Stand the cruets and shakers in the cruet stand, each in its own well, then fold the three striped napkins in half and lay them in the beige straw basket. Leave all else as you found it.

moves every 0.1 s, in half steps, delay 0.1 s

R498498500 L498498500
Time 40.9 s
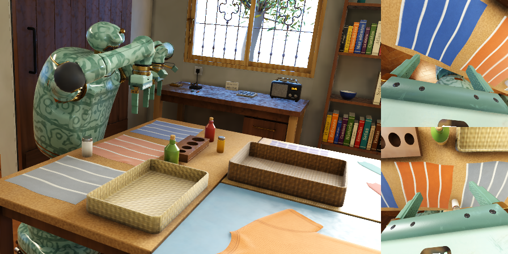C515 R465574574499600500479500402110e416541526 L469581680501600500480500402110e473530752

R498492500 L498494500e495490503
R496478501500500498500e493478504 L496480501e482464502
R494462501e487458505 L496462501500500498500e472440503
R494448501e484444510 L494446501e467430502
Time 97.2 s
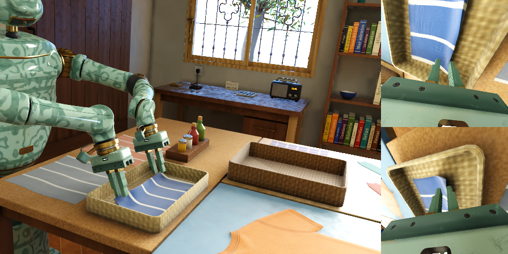C515 R466615483534593485415538538020e387546454 L488615532534593485415537538020e456556612

R453456518504500509507 L451454518504500509507
R428476526505502513500 L428476526507500513500
R409494532506502515507 L409496534508500515508
R397508535508502517500 L398508539508502517500
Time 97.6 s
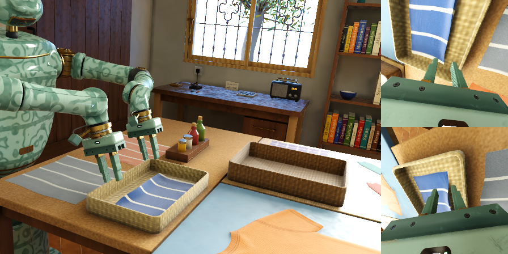C515 R457606486529595487414532539031e384539450 L478606536529595487414532539031e457550616

R392512538509502519508 L392512540509502519507
R390516539509500519500 L390516539509502520500
R390516539509500519507 L390516541509500520508
R390516539509502520500 L390516541511502520500
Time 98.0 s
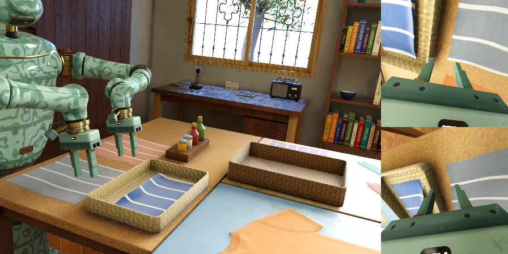C515 R435608494518598492411520541046e378539445 L457608544517598492411519541046e457549620

R392516540507502521507 L394514540511502518506
R404514536506502517500 L406514535508500517500
R419512530506500515500 L423512529508500515500
R439508521505500511500 L445508519505500511500
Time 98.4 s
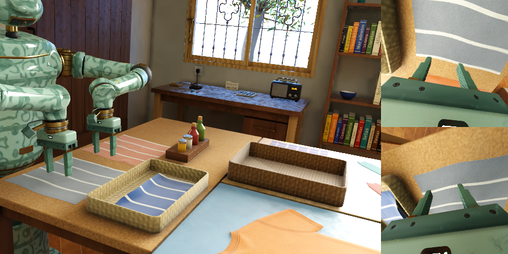C515 R414611502506600497410506543060e374541442 L436611551506600497410506543060e457548621

R460506514504500507500 L468504512504500507500
R481502507 L483502506
R493500504
hold
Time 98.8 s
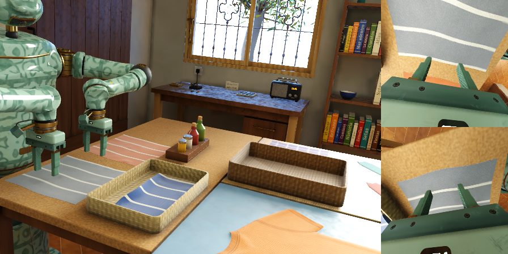C515 R405612505500600500410500543060e373543441 L428612554500600500410500543060e457548620

hold
R497508497 L497508497
R496520493 L494518491
R496538491 L493534489
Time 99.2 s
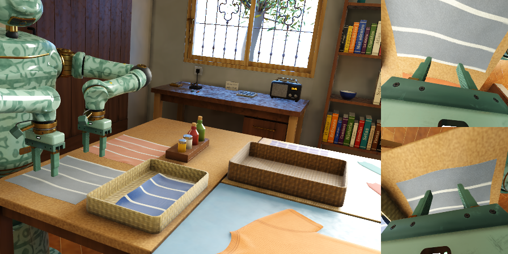C515 R404613505500600500410500543060e373543441 L428613554500600500410500543060e457548620

R496550491 L493546489
R495550495 L494550493
R498542499 L498542499
R500528500500500500500 L500528500
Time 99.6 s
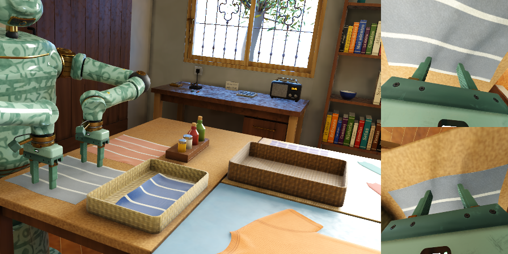C515 R403623503500600500410500543060e371549441 L426623552500600501410499543060e456555617

R500516502 L500516500
L500512500
hold
hold
R500510500502500500490 L500510500500500502490
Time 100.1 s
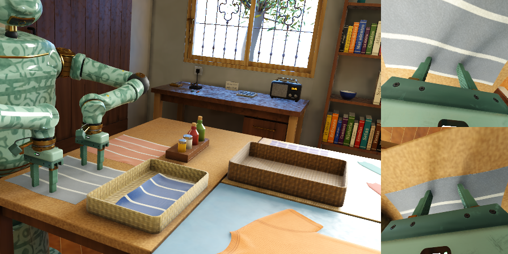C515 R403625503499600500410500543060e372550441 L426624552501600500410501543059e456557617

R500508500502500500490 L500508500500500502490
R500506500500500500490 L498506500500500502490
R498504500500500500490 L498504500500500502490
R498502500500500500490 L499504502500500502490
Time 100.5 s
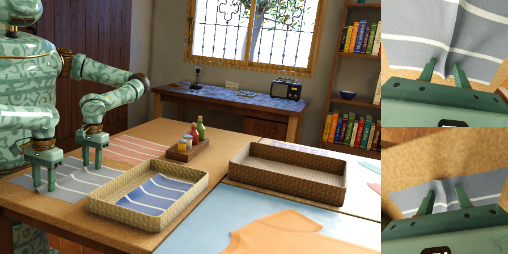C515 R403625503499600500410500543041e372550441 L427624552501600500410501543041e456557617

R500502500502500500490 L499502502500500502490
R500498500500500500490 L499498502500500500490
R500496500500500500490 L498496500500500500490
R498494500500500500490 L498494500500500500490
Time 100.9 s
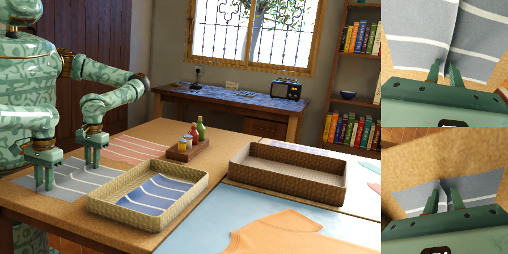C515 R403625503499600500410499543021e372550441 L427624552501600500410501543021e456557617

R498490500500500498479 L498492500500500502479
R498490500 L498490500
R500492502500500500500 L500492500
hold
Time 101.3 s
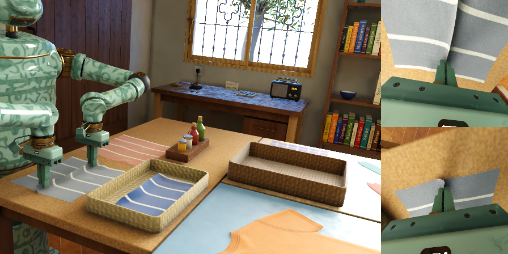C515 R403623503500600500410500543002e371549441 L426623552500600500410500543002e456556617

R500498500 L500498500
hold
hold
R498494500 L499492502
R498484500 L499484502
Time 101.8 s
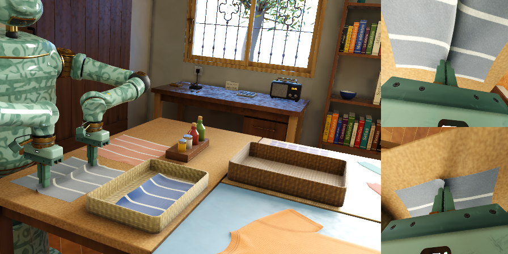C515 R403623503500600500410500543002e371549441 L427622552500600500410500543002e456555617

R498464500 L498466500
R500446498 L500448500
R500426498 L500426502500500498500
R504410499500500498500 L502410501
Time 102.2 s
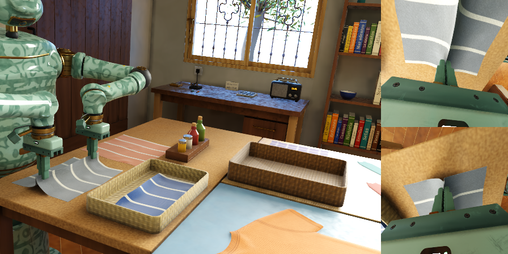C515 R403614503500600500410500543002e371545440 L427614552500600500410500543002e457550617

R512400499497500497500 L511400502499500496500
R524400498497498495500 L523398501496500493500
R540404496494498491500 L537402499495498489500e495438522
R552410494493498487500 L549410497495498487500e493448520
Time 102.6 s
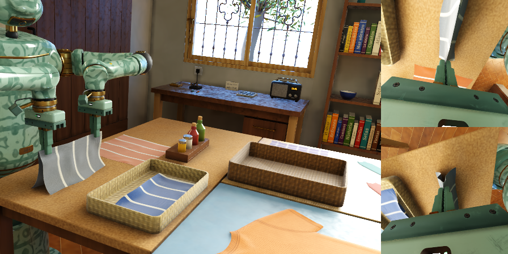C515 R407593503503600499409504542002e370533440 L430593552504600497410505542002e457535619

R567426486492498485500 L563428487494498485500
R579444479492498485500 L575444480494498485500
R591466468494498485500 L589466468495498487500
R600482462494500485500 L597482460493500487500
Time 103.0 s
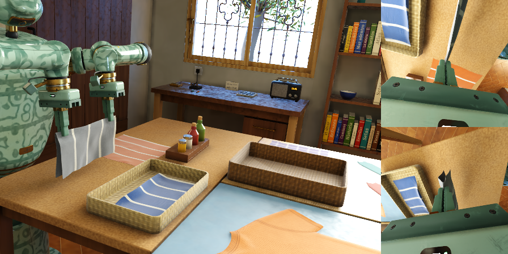C515 R422579499513599494410514541002e372523444 L444579549514599494410515541002e456526623

R605494456495500487500 L602494455493500487500
R604498454495500487500 L606498452493500487500
R606498452495500487500 L606500452495500487500
R606498452495500487500 L606500452494500485500
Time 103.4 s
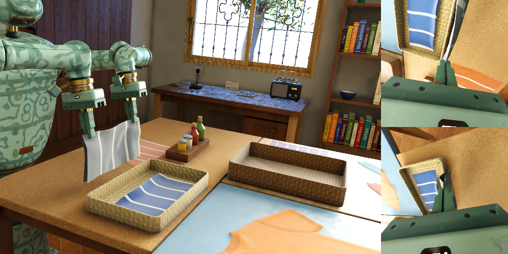C515 R447577489522597490412524540002e378522448 L469578538522597490412524540002e457531616

R606500454495500487500 L606498452492500485500
R606500454494500485500 L606498452493500487500
R606500454492500485500 L605500450493500487500
R604504454493500487500 L603502450492500485500
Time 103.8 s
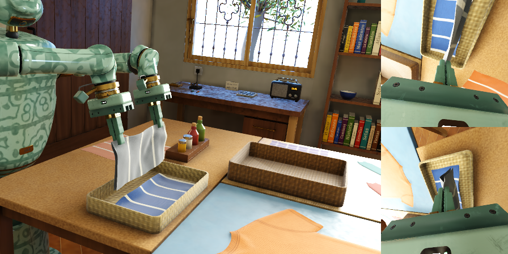C515 R466577480529595487414532539002e384524453 L488577530529595487413532539002e457534609

R599512458495500487500 L596512454492500485500
R588524462495500487500 L587522461494500485500
R569540469495500487500 L568540467495500487500
R548554478495500489500 L548552476495500487500
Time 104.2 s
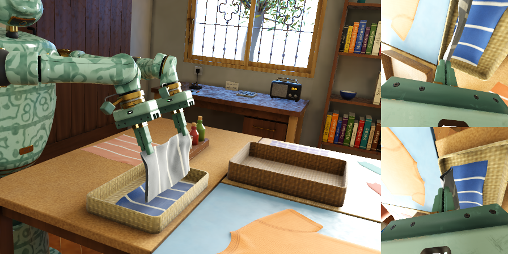C515 R485581471536592484416540538002e393529464 L508581521537592484416540537002e455539596

R520564491496500491500 L518564489
R493568504497500497500 L492568502
R464568515500500502500 L464568515500500502500
R448564523503500505500 L448564523501500506500
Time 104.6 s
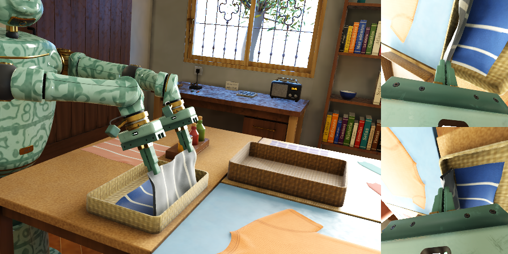C515 R488594470540590482418544537002e396537465 L510594520541590482418544537002e454546593

R439562527504500507500 L439562529504500507500
R437560528504500509500 L435560530504500509500e505522540
R437560528504500509500 L435560528505500511500
R437558528504500509500e478530477 L437558528505500511500
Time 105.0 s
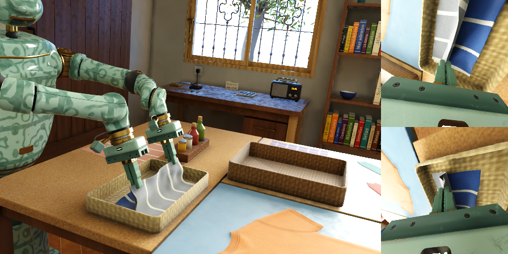C515 R476607476535592484416539538002e391542458 L498607525536592484416540538002e456552603

R443554526504500509500 L442554524504500509500
R451544520504500507500 L452546522504500507500
R464530515 L465532517
R476520510501500504500 L476520510501500504500
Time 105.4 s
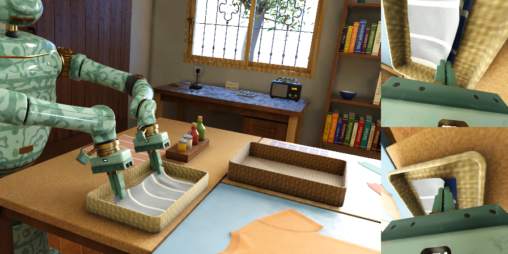C515 R464618481530594487414533539002e386548453 L486618531531594486414534538002e455558609

L487508505
R497502503
hold
hold
hold
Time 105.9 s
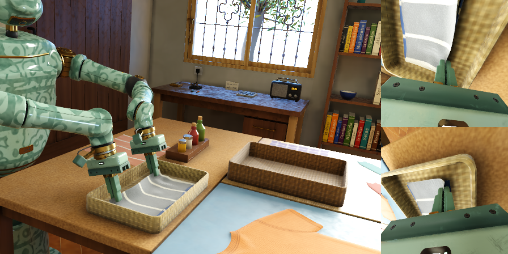C515 R462619481529595487414532539002e386548453 L485619531529595486414532538002e455558610

R498496500500500500518 L500496500500500500518
R498486500 L500486500
R498472500 L498472500
R497454505 L495454505
R492442510500500500503 L492442510500500500504
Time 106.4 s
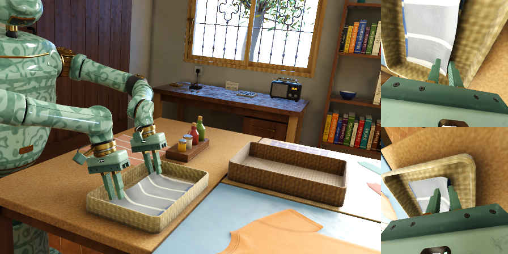C515 R462617481529595487414532539020e386547453 L485617531529595487414532538020e456557610

R481444525501500504500 L482444527503502503500
R470456544503502505507 L471454544504502507506
R456476566504502509500 L461476567504502509500
R445494581505502511506 L448496584507502511506
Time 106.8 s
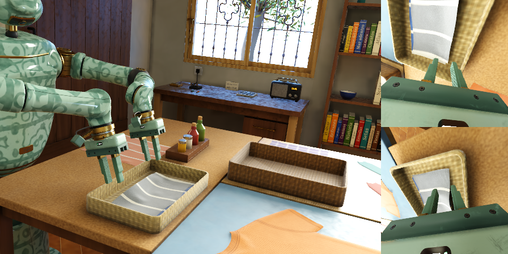C515 R459606487527595488413530540030e386540453 L481606536527595487413530539030e457551616

R440508591505502513500 L442510594507504513500
R436512594505504513506 L439512597508504515507
R436514594505504513500 L439516599508504515500
R437512595507504513506 L438516599508504515506
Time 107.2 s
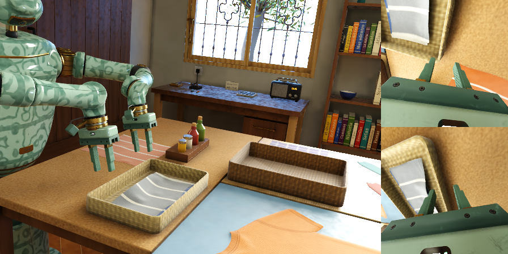C515 R447606505519598491412521542042e389539457 L470606555519598491412522543043e455549632

R437512595507502513500 L438516601508504515500
R435512596507502513506 L438516599508502515507
R437514595507502513500 L439516597508502515500
R438514593507504513506 L442514594508504515504
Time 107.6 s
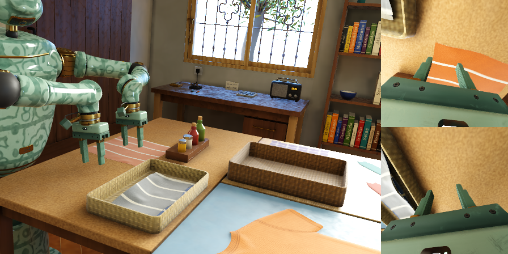C515 R434609525511599495411512545054e395542464 L458609575510599495412511545056e449549651

R444510583505504513500 L449512580507504513500
R453508569504502509500 L460510563506502509500
R467506549504500507500 L473506541504500507500
R477504532503500505500 L485502524
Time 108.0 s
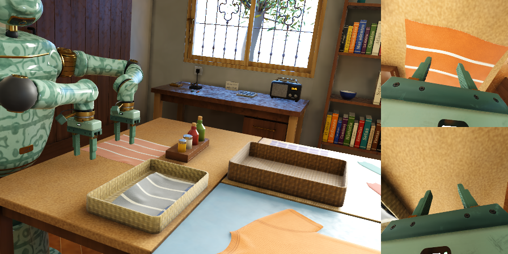C515 R422612544502600499412502547060e401547476 L447612593502600499412502548060e439548666

R490502517
L497500503
L498500500
hold
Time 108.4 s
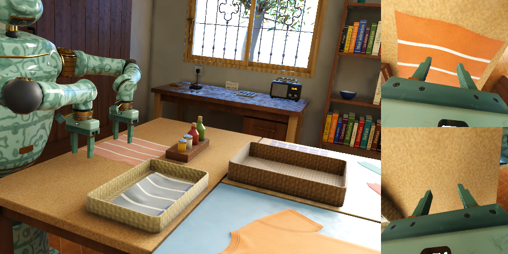C515 R420612547500600500412500548060e402547478 L446612595500600499412500548060e439548667

hold
B500506500
B500517500
L500500502500502500500 B500529500
B500538500
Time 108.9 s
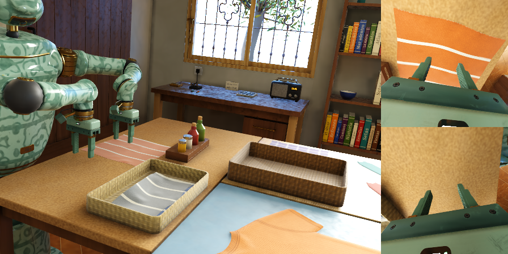C515 R421612549500600501412500548060e403548480 L447612597500600500412500547060e440548670

L501500504500500500500 B500545500
B500550500
B500551501
B500548501
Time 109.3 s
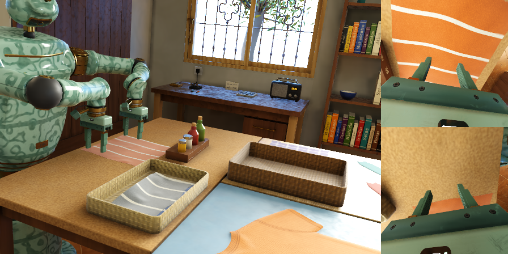C515 R429612566500600500412500548060e410548496 L455612614500600500412500548060e447548686

B500542500
L497498497 B500534500
B500523500
B500511500
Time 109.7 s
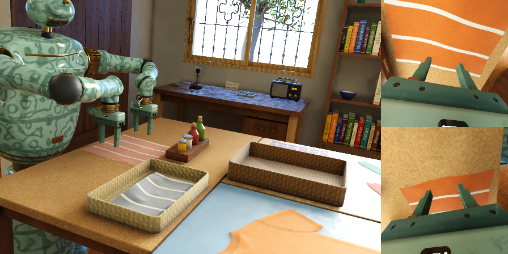C515 R436612583500600500412500547060e418547513 L462612631500600500412500548060e455548702

hold
hold
hold
hold
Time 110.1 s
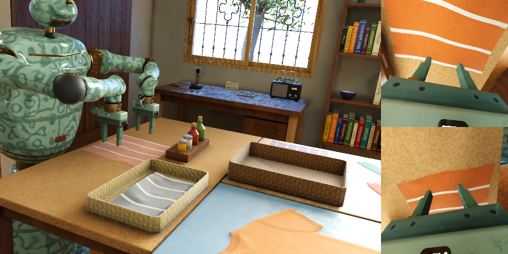C515 R437612585500600500412500547060e419547515 L463612633500600500412500548060e456548705

hold
hold
R500508498 L501508498
R501520498500502500500 L503518495500502500500
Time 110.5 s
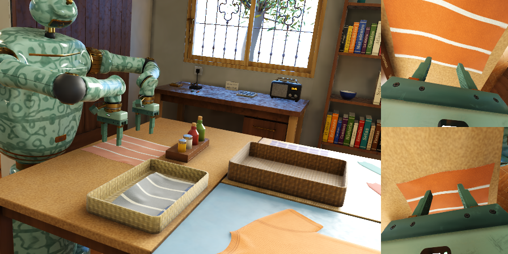C515 R437612585500600500412500547060e419547515 L463612633500600500412500548060e456548705

R501536496 L503536495
R501548496 L505546495
R501550498 L503548497
R500542500 L500542498
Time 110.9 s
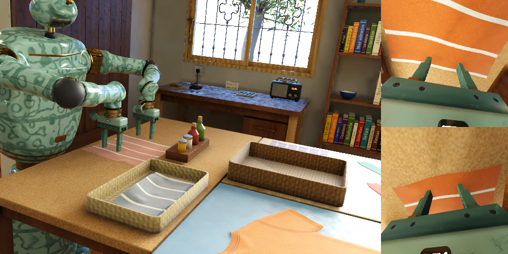C515 R438619584500600500412500548060e418552515 L464619632500600500413500549060e457551703

R500528500 L498528500
R498516500 L500516500
hold
hold
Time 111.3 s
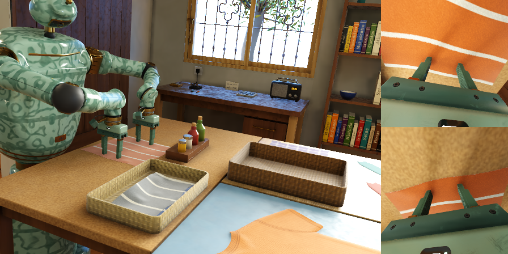C515 R438625584500600500412500548059e418555516 L464625632501600500413501549059e457554702

R500510500500502500490 L498508500500500500490
R498508500500500500490 L498508500500500500490
R500506500500500500490 L500506500500500502490
R500504500500500500490 L500504500500500502490
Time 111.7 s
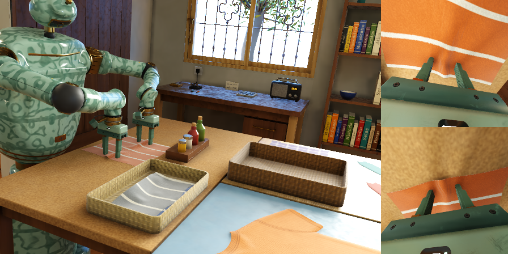C515 R438625584500600500413500549050e418555516 L464625632501600500413501549050e457554702

R500502500500500498490 L498504500500500500490
R498500500500500498490 L498502500498500500490
R498498500500500500490 L498498500499500502490
R500496500500500500490 L498496500500500502490
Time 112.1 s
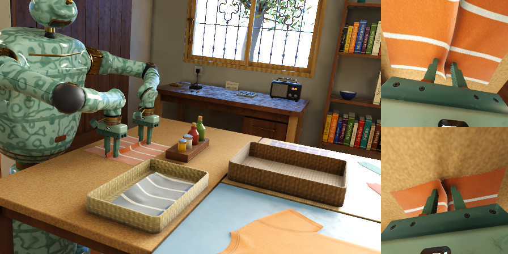C515 R438625584500600500413500549030e418555516 L464624632501600500413501549030e457554702

R500492500500500500490 L498494500500500500490
R498490500500500500490 L498492500500500500490
R498490500500500500483 L500490500500500500483
R500492500 L500492500
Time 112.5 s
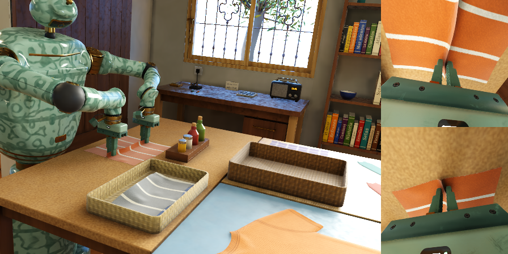C515 R438623584500600500413500549010e418554516 L464624632500600500413500549010e457553703

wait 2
L500498500
hold
L498498500
R498492500 L498492500
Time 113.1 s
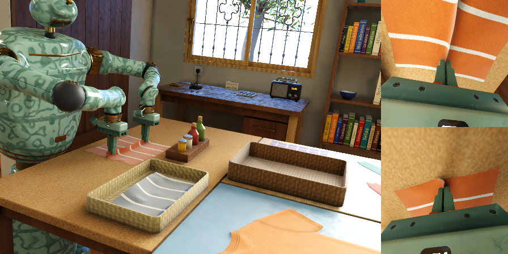C515 R438623584500600500413500549002e418553516 L464623632500600500413500549002e457553703

R498482499 L498484500
R500464498 L500464500
R500446498 L498446500
R497424497 L500424498
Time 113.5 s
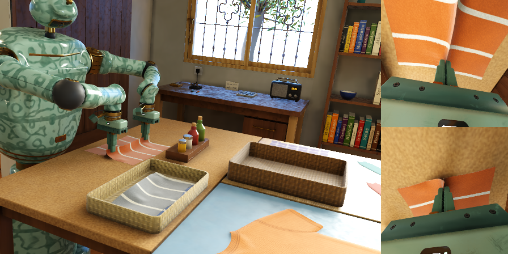C515 R438619584500600500413500549002e418551515 L464619632500600500413500549002e457551703

R498410492500500498500 L499410494500500498500
R503406479497498497500 L500406482499498496500
R508408463497496495500e485440473 L499408469499496494500
R512414446496492493500 L501412452496494493500
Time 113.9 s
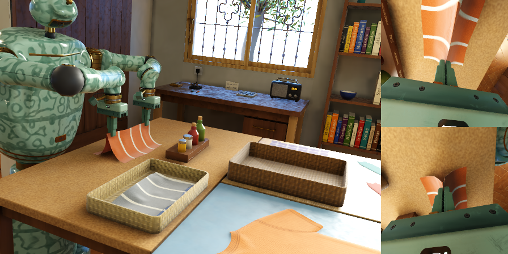C515 R438601582502600500412502548002e418539513 L464601630502600499412502548002e458544703

R515420433493492489500 L502420440495492489500
R516430430493492489500 L502432438495492489500
R514442439494492491500 L501442446496494491500
R510458454494494493500 L501458461496496493500
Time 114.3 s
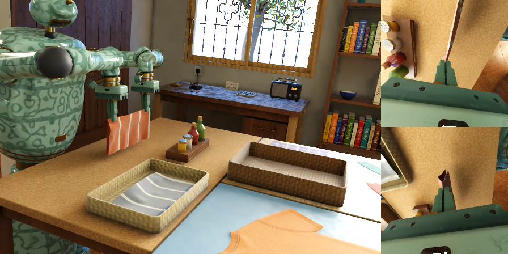C515 R441584569509600497410509543002e411527503 L465584619509600497410509543002e464536693

R506472472 L500472475497496495500
R503486487498498499500 L499486488
hold
R500500500500500498500
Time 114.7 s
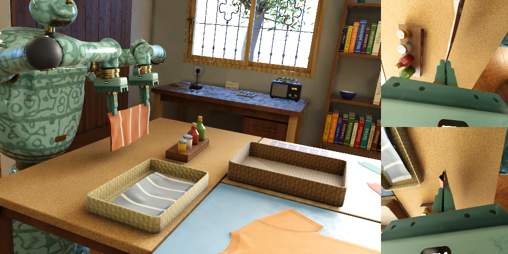C515 R443578562512599495409513540002e407522499 L465578612513599495410514540002e467531687

hold
hold
B500499500
B500492500
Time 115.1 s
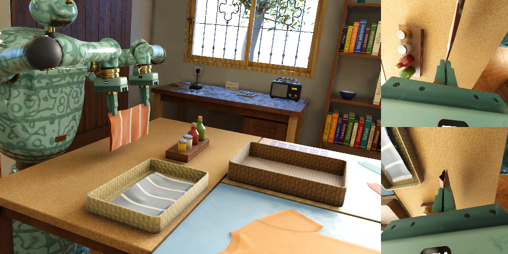C515 R443578562513599495409514540002e407522499 L465578612512599495410514541002e467531687

B500480500
B500466500
B500454500
B500445500
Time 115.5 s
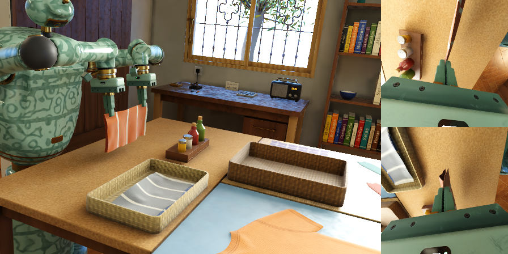C515 R440578556513599494409514540002e404522492 L462578606512599494410514541002e464531681

B500442500
B500443500
B500449499
B500458499
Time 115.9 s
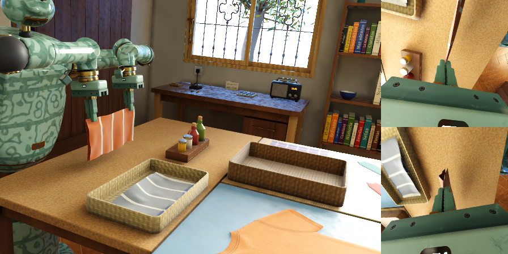C515 R430578534513599495409514540002e394522471 L452578584513599495410514541002e454531659

B500470500
B500484500
hold
hold
